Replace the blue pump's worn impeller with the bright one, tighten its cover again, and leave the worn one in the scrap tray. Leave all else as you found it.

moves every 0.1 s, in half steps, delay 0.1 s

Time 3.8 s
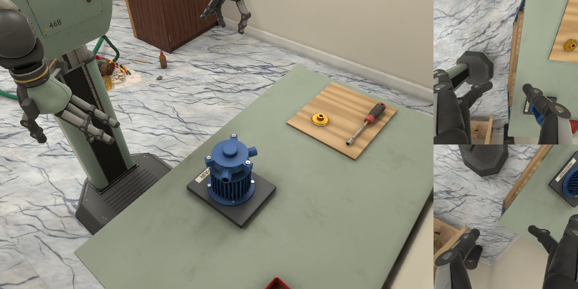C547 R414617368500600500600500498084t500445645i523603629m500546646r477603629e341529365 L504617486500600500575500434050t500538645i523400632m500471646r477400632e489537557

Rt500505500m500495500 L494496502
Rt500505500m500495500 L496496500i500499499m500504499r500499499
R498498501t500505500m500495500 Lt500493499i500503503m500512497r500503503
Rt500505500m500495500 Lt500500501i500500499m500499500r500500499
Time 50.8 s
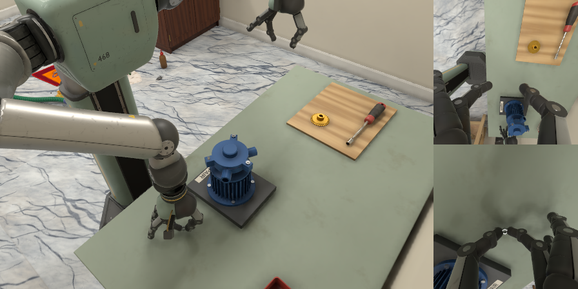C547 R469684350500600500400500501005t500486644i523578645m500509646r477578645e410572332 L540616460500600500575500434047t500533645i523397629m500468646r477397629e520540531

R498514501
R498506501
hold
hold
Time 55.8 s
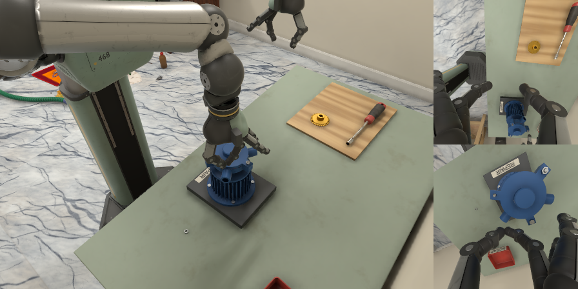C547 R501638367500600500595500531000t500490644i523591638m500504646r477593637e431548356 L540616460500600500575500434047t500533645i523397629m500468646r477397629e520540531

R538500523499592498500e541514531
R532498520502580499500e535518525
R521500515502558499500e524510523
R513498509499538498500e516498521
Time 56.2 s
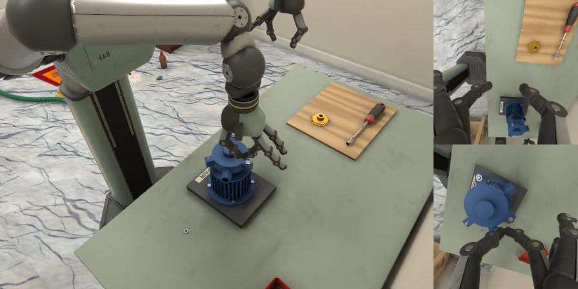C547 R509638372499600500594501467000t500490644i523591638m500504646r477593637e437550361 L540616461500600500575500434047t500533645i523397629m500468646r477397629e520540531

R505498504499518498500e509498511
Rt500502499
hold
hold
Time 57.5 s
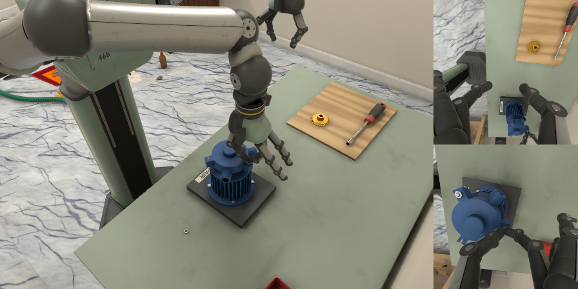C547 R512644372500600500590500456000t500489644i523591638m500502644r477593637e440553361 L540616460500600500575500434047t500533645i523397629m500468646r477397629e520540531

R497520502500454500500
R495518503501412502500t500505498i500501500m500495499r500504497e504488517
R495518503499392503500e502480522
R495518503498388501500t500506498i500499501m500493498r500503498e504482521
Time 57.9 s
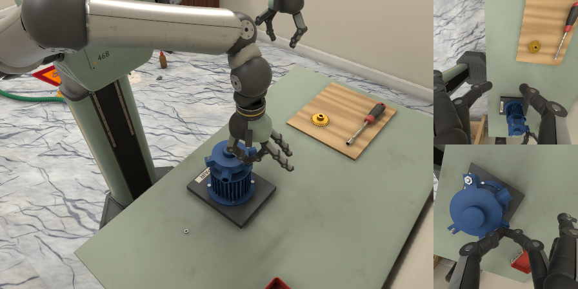C547 R512644373501600500600499507000t500490644i523592638m500502644r477594636e440549364 L540616461500600500575500434047t500533645i523397629m500468646r477397629e520540531

R494518502498386501500t500507498m500492498r500500499e503484519
R494518502499388503500t500509497m500491497r500499501
R493518500499388503500t500510497i500497502m500489496r500497502e504496509
R493518500498394501500t500510497i500496502m500488496r500494504e502508496
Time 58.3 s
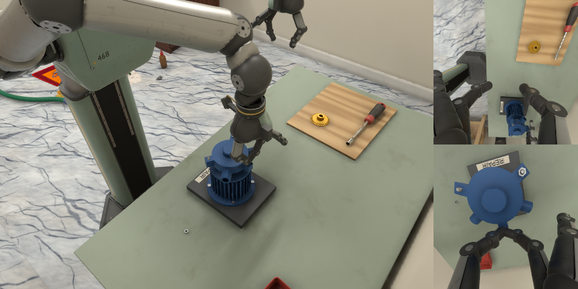C547 R512644374500600500562500579000t500491644i523590639m500501644r477595636e439545368 L540616461500600500575500434047t500533645i523397629m500468646r477397629e520540531

R493518500500434500500t500511496i500496502m500486494r500497502e505512492
R494518499501476502500t500512496i500496502m500485494r500499500e506514494
Rt500513495i500494503m500484493e507514496
Ri500494503r500502498
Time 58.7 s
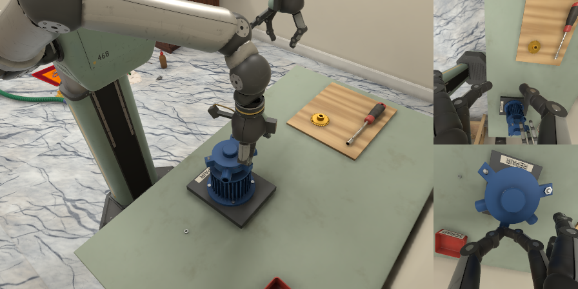C547 R511644374500600500536500593000t500491644i523585642m500502644r477586642e439545368 L540616461500600500575500434047t500533645i523397629m500468646r477397629e520540531

R494516499i500494503r500503498
R494500499i500496502
R494484499500508500500t500512495
R497476499502546499500t500508497i500501500m500490496r500505497
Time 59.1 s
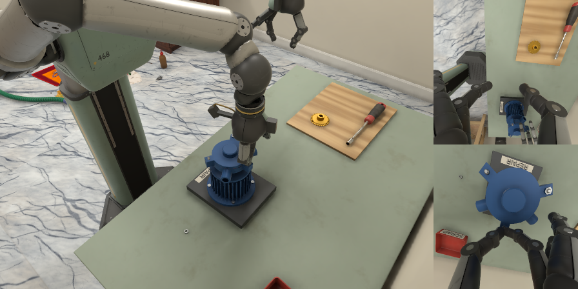C547 R511643373500600500538500592000t500490645i523579645m500503645r477586642e439544368 L541617460500600500575500434047t500533645i523397629m500468646r477397629e520540531

R497476499502586499500t500509496i500504498m500489495r500506496e502510492
R496484500500606500500m500488494e505518490
R497490499500612500500t500511495i500503498m500486493e509524487
R499494498502612499500i500501499m500485493e507526486
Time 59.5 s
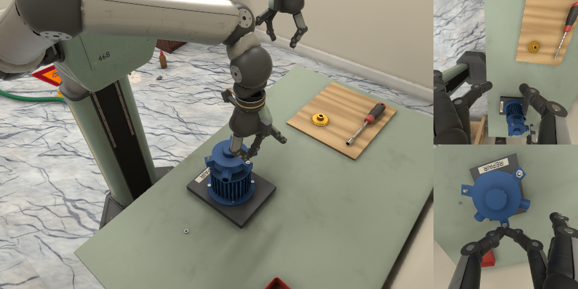C547 R512639373500600500594500534000t500490645i523583643m500503646r477590639e439547365 L540616461500600500575500434047t500533645i523397629m500468646r477397629e520540531

R498496497502610499500t500512495i500499500m500484492r500501499
R496494498500610500500t500510496i500495503m500487494r500499501e505512497
R494492499500600500500t500503499i500494503m500497499r500498501
R496494500500564500500t500503498i500501500m500498499r500502498
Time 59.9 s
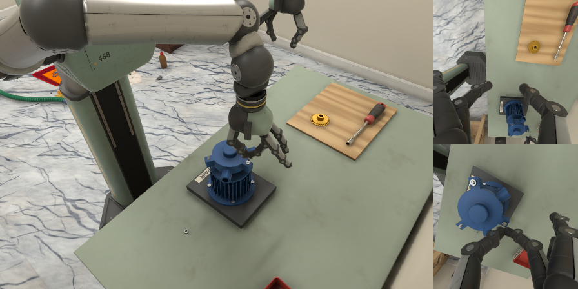C547 R512638373500600500594500465000t500490645i523579644m500503646r477588641e439550362 L540616460500600500575500434047t500533645i523397629m500468646r477397629e520540531

Rt500503498i500506497r500505497
Rt500503498i500509495r500503498
Ri500508496r500500499
Ri500506497r500501499
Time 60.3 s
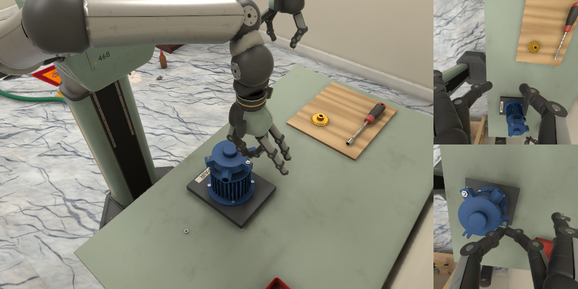C547 R512639373500600500590500456000t500489645i523587641m500504646r477591639e439551362 L540616460500600500575500434047t500533645i523397629m500468646r477397629e520540531

Rr500500499
Ri500501499r500501500
Ri500502498
Rt500503499i500501499
Rm500498499r500500499
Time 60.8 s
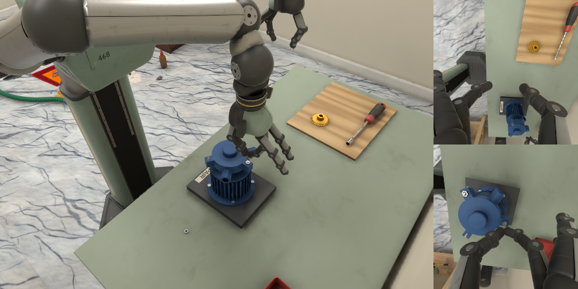C547 R512638373500600500590500456000t500489645i523590638m500504646r477592638e439551362 L540616460500600500575500434047t500533645i523397629m500468646r477397629e520540531

R497502499r500502498
R496518500r500502499
R496534500r500499500e504516495
R497536499e505516497
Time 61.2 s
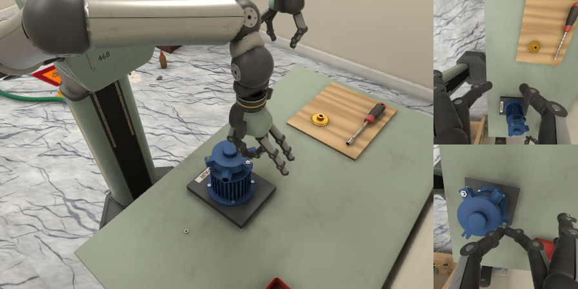C547 R511641373500600500590500456000t500489645i523591638m500504646r477594637e440553361 L540616461500600500575500434047t500533645i523397629m500468646r477397629e520540531

R497528499500494500500r500499500
R497518502500454500500t500502498r500501500
R495516503500412500500t500507496m500492497
R495516503498390501500t500512494i500497502m500485493r500496503e501482516
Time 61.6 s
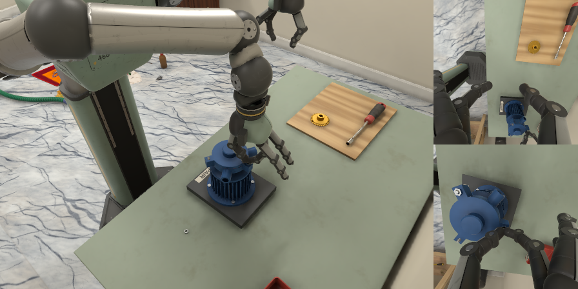C547 R512644373501600500597499478000t500489645i523591638m500503644r477592637e440552362 L540616461500600500575500434047t500533645i523397629m500468646r477397629e520540531

R493514504499388503500t500513495i500494504m500484493e502478522
R492514503499386503500t500513495i500493504r500496503e502480522
R492514503498388501500i500494504m500484493r500495503e503482519
R491514501498388501500t500500501i500516488m500503503r500514489
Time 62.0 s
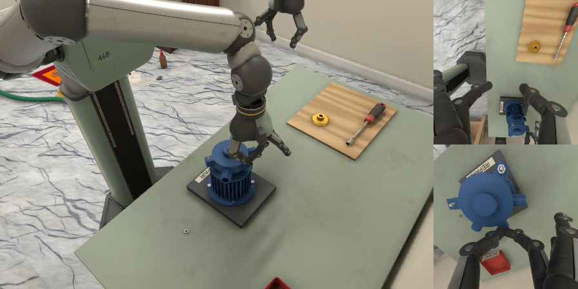C547 R512644373501600500576500565000t500490644i523584642m500502644r477588641e439546367 L540616461500600500575500434047t500533645i523397629m500468646r477397629e520540531

R493514500499388503500t500502501i500518487e504496509
R493514500499388503500t500503501m500502503e504508500
R493514500499388503500t500505500e502508496
R492514498498386501500t500504498m500500501e503506498
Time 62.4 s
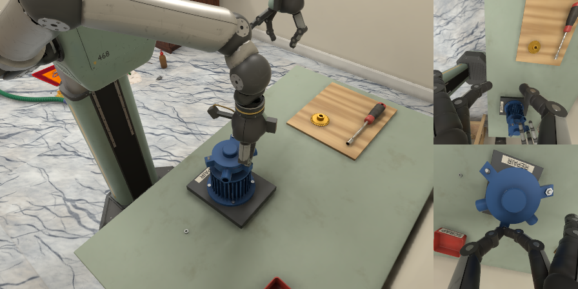C547 R511644374500600500514500599000t500489646i523601630m500503644r477601630e439544368 L540616461500600500575500434047t500533645i523397629m500468646r477397629e520540531

R492516498498386501500t500506497i500497503m500496499r500497503e504506500
R492516498499388503500t500507497i500494505m500495499r500494505e503508498
R493514497499388503500m500495499e505510497
R494514494498386501500i500497503r500497503e503508498
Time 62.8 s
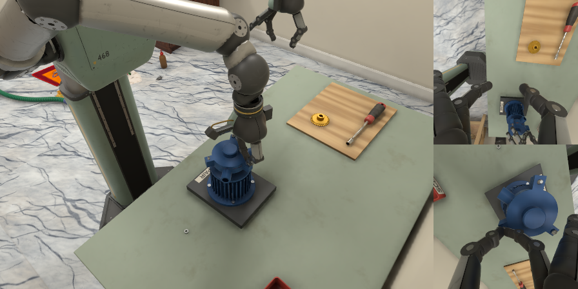C547 R511644374500600500436500577000t500490645i523598633m500503644r477598633e438544368 L540616461500600500575500434047t500533645i523397629m500468646r477397629e520540531

R494514494498386501500i500497502r500497502e504506500
R495514496498388501500i500497502r500497502e506508498
R497514495498388501500e506510498
R497514495498388501500i500498502r500498502e506508501
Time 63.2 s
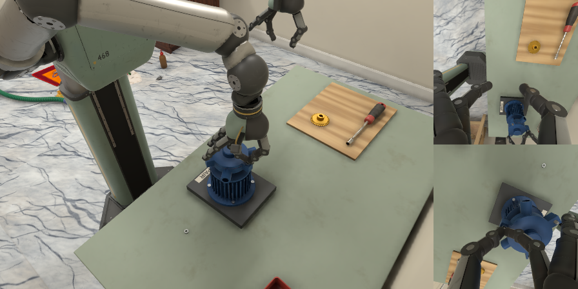C547 R510644373501600500400501493000t500490645i523594636m500503644r477594636e438544368 L540616461500600500575500434047t500533645i523397629m500468646r477397629e520540531

R497514495498388501500e506506501
R500514496498388501500i500498501e509510499
R500514496499388503500i500502498r500502498e509512499
R500514496498386501500r500503497e508514497
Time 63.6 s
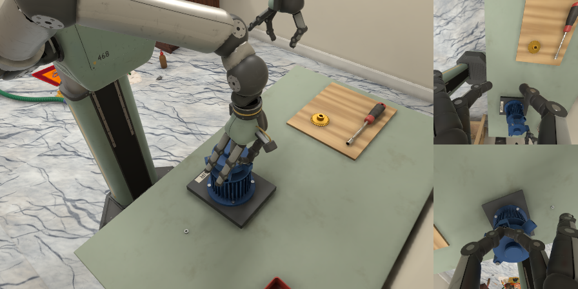C547 R510644373500600500429500429000t500490645i523592638m500503644r477593637e438544368 L540616461500600500575500434047t500533645i523397629m500468646r477397629e520540531

R501514497498386501500i500500499e506512498
R502514499498388501500i500498501e508508502
R502514499498388501500e508498512
R500514500498386501500i500499501
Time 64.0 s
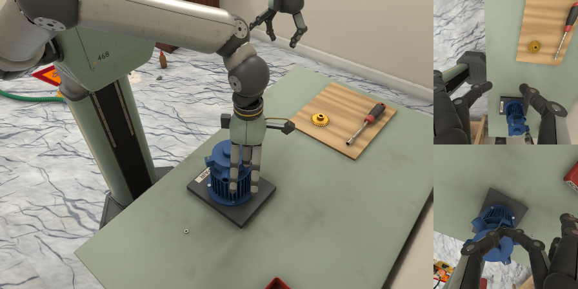C547 R511644372500600500515500401000t500490645i523593637m500503644r477592638e438543369 L540616460500600500575500434047t500533645i523397629m500468646r477397629e520540531

R501514502498394501500
R498514501501434502500t500507497i500498501m500493498r500504497
R497514499501476502500t500508497i500497502m500492498
Rt500509496i500496503m500491497r500502498
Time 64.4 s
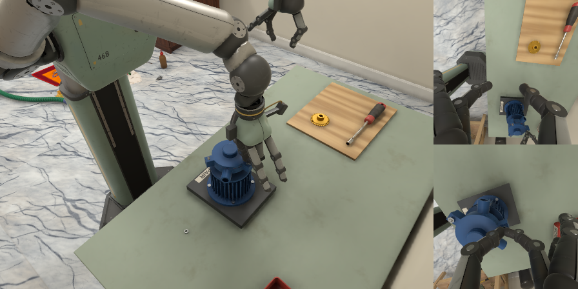C547 R511644372500600500561500421000t500490645i523591638m500503644r477592638e439540372 L540616461500600500575500434047t500533645i523397629m500468646r477397629e520540531

Rt500510496i500496503m500490497r500501499
R496512500i500495503m500489496
R496500500t500511495i500495503m500488495r500501499
R496488500500508500500t500512494i500496502m500486494r500501499
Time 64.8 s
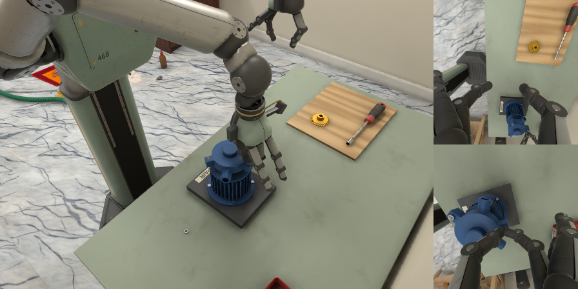C547 R511644372500600500561500421000t500490645i523586641m500503644r477590639e438540373 L540616461500600500575500434047t500533645i523397629m500468646r477397629e520540531

R497486499500546500500t500513494i500495502m500485493r500501499
R494490499502586499500t500513494i500495502m500484492r500501499
R493498500502606499500i500496502
R493500500500610500500i500497502r500503498
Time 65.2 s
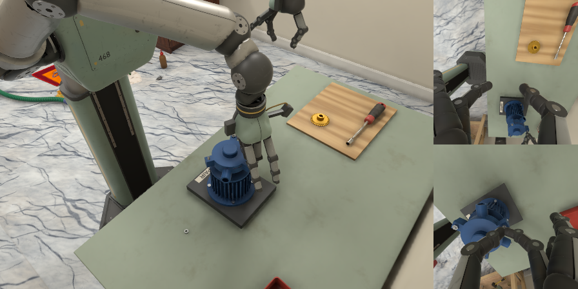C547 R511642372500600501522500403000t500491645i523581643m500503645r477586642e438542369 L540616461500600500575500434047t500533645i523397629m500468646r477397629e520540531

R493500500500612500500
R494500502500612500500r500504498
R494500502500612500500
R495500503502610499500t500507497i500495502m500492497r500499501
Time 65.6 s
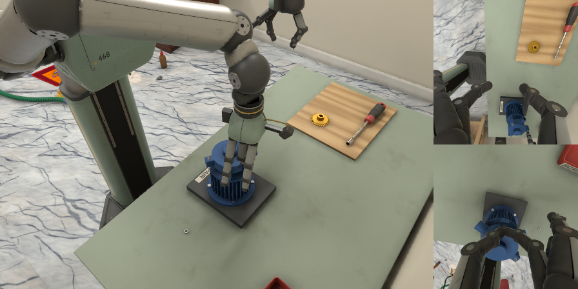C547 R510643372500600500442500418000t500491645i523578645m500503645r477587641e438548363 L540616460500600500575500434047t500533645i523397629m500468646r477397629e520540531

R495500503502610499500t500502499i500498501m500499500r500501500
R496500500500612500500i500505498r500503498e506522491
R497498502500610500500i500510495m500499499r500506496e507510500
R499498506500610500500i500510494e505504504
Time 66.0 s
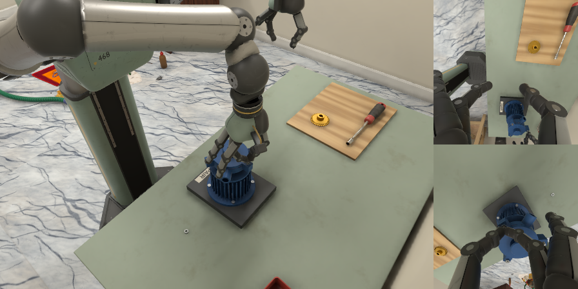C547 R510643372500600500401500488000t500490645i523579645m500504646r477589640e438552360 L540616460500600500575500434047t500533645i523397629m500468646r477397629e520540531

R498500504500610500500i500508495r500505496e506502506
R497500502500610500500i500506497e504500507
R498498501502610499500i500504498e503500505
R498498501502612499500i500502499e504506502
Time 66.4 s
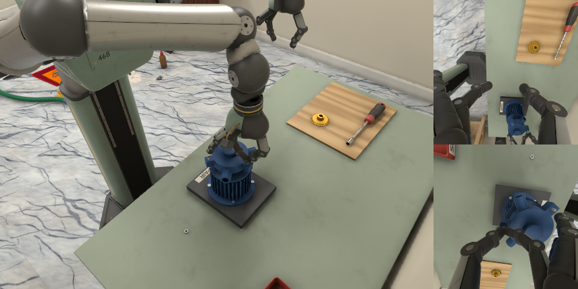C547 R510643373500600500423500564000t500490645i523590639m500505645r477592638e439552361 L540616461500600500575500434047t500533645i523397629m500468646r477397629e520540531

R498498501502612499500r500504497e505502504
R498500501500612500500e507506503
R500500500500612500500e508504505
R500500500502612499500e504500507
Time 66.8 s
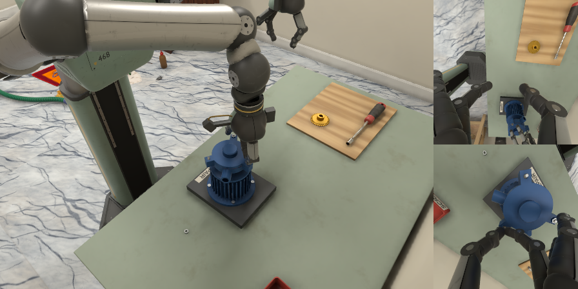C547 R511643374500600500497500600000t500490645i523590639m500505645r477593637e439552361 L540616460500600500575500434047t500533645i523397629m500468646r477397629e520540531

R499498498502612499500e505502504
R497498499500610500500e507506503
R499498498500610500500e505504504
R499500498502610499500e504506502
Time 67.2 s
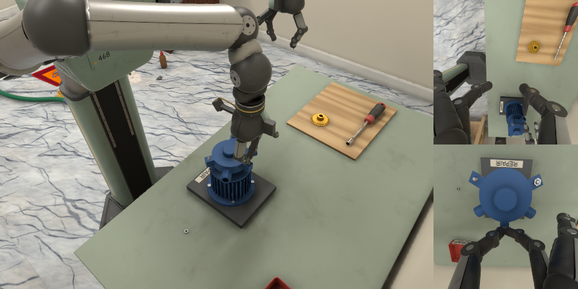C547 R511643373500600500572500570000t500490645i523590639m500505645r477593637e440552362 L540616460500600500575500434047t500533645i523397629m500468646r477397629e520540531

R498500497502612499500e503504501
R496498498500610500500e502500503
R496498498500610500500e503504501
R496502498501604497500
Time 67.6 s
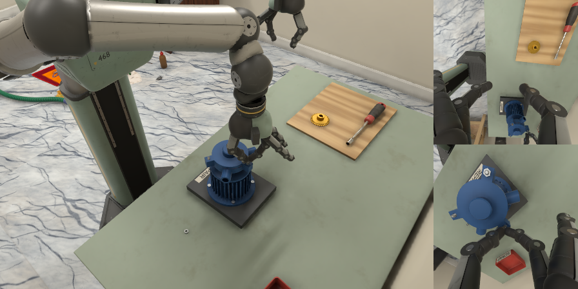C547 R512643373500600500600500495000t500490645i523590639m500505645r477593637e440553362 L540616460500600500575500434047t500533645i523397629m500468646r477397629e520540531

R496512498501566497500
R497522499500516500500
R497518502498458501500t500505498i500501499m500495499r500503498e508498512
R495516503498412501500t500510496i500499500m500489496r500502499e505486516
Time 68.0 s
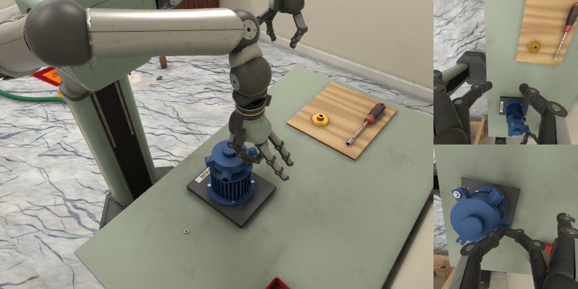C547 R512644372501600500592499461000t500490645i523590639m500504644r477593637e440554361 L540616460500600500575500434047t500533645i523397629m500468646r477397629e520540531

R497516502499390503500t500513494i500496502m500484492r500499501e504490514
R497516502499384503500i500493504m500484493r500496503
R497514502499384503500i500493504m500484493r500496503
R494514502498384501500i500493504r500496502
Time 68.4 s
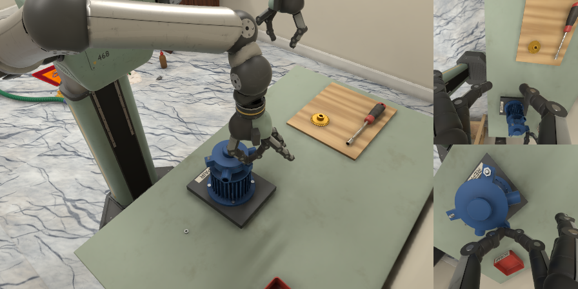C547 R512644373500600500593500537000t500491644i523586641m500503644r477593638e440550364 L540616461500600500575500434047t500533645i523397629m500468646r477397629e520540531

R494514502500386500500i500494503r500497502e500480519
R494514502500388500500i500495502e500478522
R493514500498384501500r500496503e503488515
R494514499498386501500i500498501r500497502e504498507
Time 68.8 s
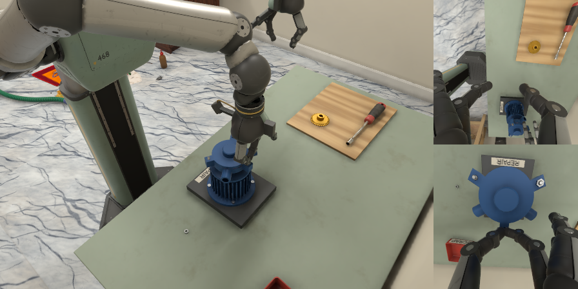C547 R511644374501600500534500594000t500491644i523579644m500503644r477589640e439544368 L540616461500600500575500434047t500533645i523397629m500468646r477397629e520540531

R494514499499388503500r500499501e504504502
R494514499499386503500r500501499e503508498
R493514497498386501500e504508495
R493514497500386500500e503506498
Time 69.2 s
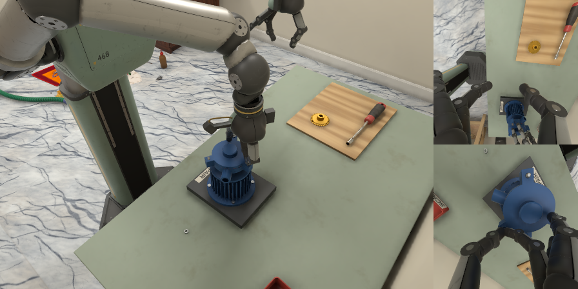C547 R511644374500600500454500589000t500491644i523578645m500503644r477587641e438544368 L540616461500600500575500434047t500533645i523397629m500468646r477397629e520540531

R495514496499386503500r500498501e504506500
R495514496499386503500r500497502e506510498
R496514498498386501500r500496502e505510497
R496514498498386501500e504508500
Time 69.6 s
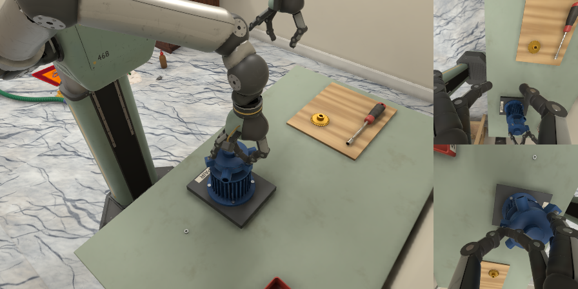C547 R510644373500600500403500525000t500491644i523578645m500503644r477586642e438543368 L540616461500600500575500434047t500533645i523397629m500468646r477397629e520540531

R498514497498386501500e506510498
R498514497499388503500t500510496m500487495r500498501e506510498
R498514497499386503500t500506498i500503499m500493498r500499500e508512497
R498514497498386501500t500505498i500508496m500495499r500502498e508508502
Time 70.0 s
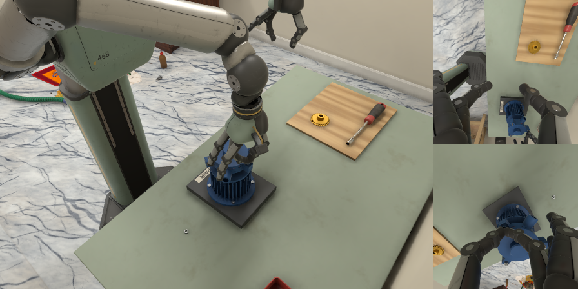C547 R510644373500600500422500437000t500491644i523578645m500503644r477583643e438544367 L540616461500600500575500434047t500533645i523397629m500468646r477397629e520540531

R499514498498386501500i500510495r500506497e507510500
R499514498498386501500i500509495r500507496e508510502
R499514498498386501500t500506498i500507496m500494499r500506497e509504506
R499514498498386501500t500507498i500503498m500493499r500502498
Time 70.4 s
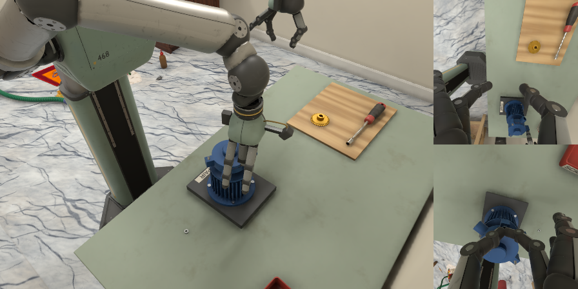C547 R511644372501600500484500401000t500490644i523588640m500503643r477588640e438543368 L540616461500600500575500434047t500533645i523397629m500468646r477397629e520540531

R500514500498384501500t500508497i500500499m500492498r500500499
R500514500499394503500t500509496i500498501m500491497r500499501
R498514501499432503500t500510496i500497502m500491497r500497502
R498514501500474500500t500511496i500496502m500489496r500496503
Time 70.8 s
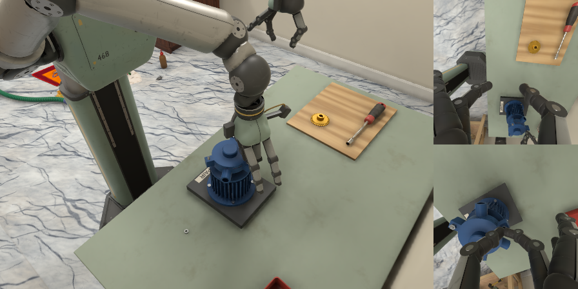C547 R511644372500600500557500418000t500490645i523588639m500502643r477590639e439540373 L540616461500600500575500434047t500533645i523397629m500468646r477397629e520540531

Rt500512495i500495503m500488495r500497502
Rt500513495i500495503m500487495r500497502
R497512499i500496503m500486494r500497501
R497500499t500514494i500496502
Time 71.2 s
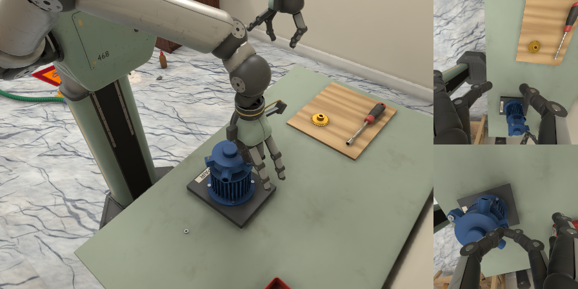C547 R511644372500600500561500421000t500490645i523583642m500502644r477586642e438539373 L540616461500600500575500434047t500533645i523397629m500468646r477397629e520540531

R497488499500506500500i500496502r500497501
R496486498500544500500m500485492r500495502
R493490500502586499500i500498501
R491498501502606499500r500496502
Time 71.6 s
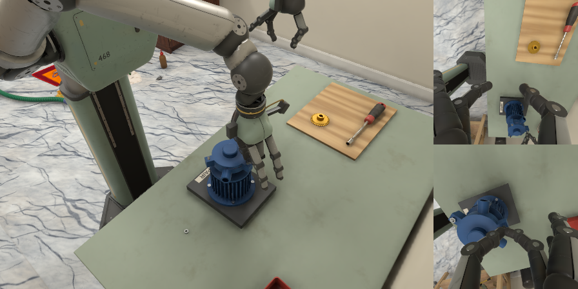C547 R511642372500600500541500409000t500491645i523579645m500503645r477581644e438540371 L541616460500600500575500434047t500533645i523397629m500468646r477397629e520540531

R493498500500610500500
R493500500500612500500i500499500m500484492
R496500500502612499500
R494500502502610499500
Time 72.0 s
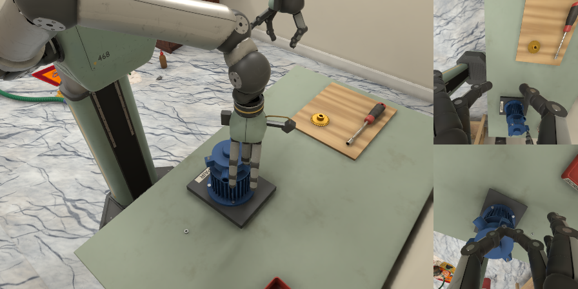C547 R510642372500600500451500413000t500491645i523578645m500503645r477578645e438546365 L540616460500600500575500434047t500533645i523397629m500468646r477397629e520540531

R494500502500610500500t500507497i500494502m500493497r500494503
R495500503500610500500t500502499i500499501m500499500r500498501
R496500505502610499500i500506498r500505497
R495500503502610499500i500511495m500499499r500511495e505512497
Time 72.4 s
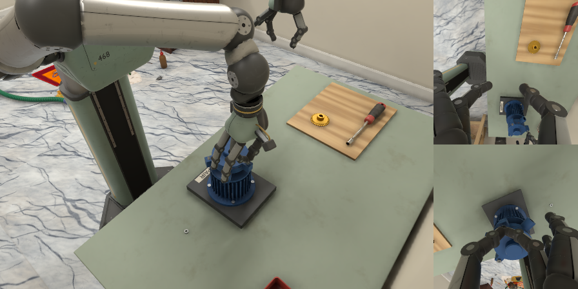C547 R510642373500600500403500477000t500490645i523577645m500504646r477576646e438552360 L540616461500600500575500434047t500533645i523397629m500468646r477397629e520540531

R497500502500610500500i500510495r500512494
R498498504500612500500i500508495r500509495e506504506
R498498504502610499500e506500506
R499498503502612499500i500504498r500503498e506502506
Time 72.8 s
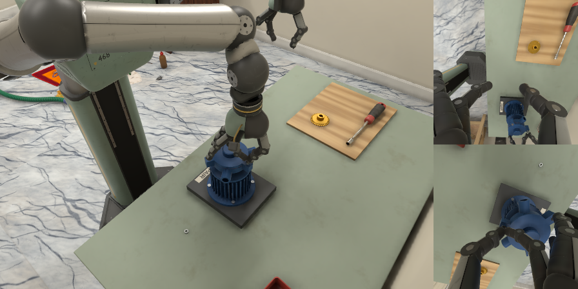C547 R510643373500600500412500548000t500490645i523587640m500505645r477588640e438552361 L540616460500600500575500434047t500533645i523397629m500468646r477397629e520540531

R499500503502612499500r500502499e506502506
R498500501500610500500i500501499e507500507
R500498500500610500500i500501499e508504505
R500498500502612499500e506502506
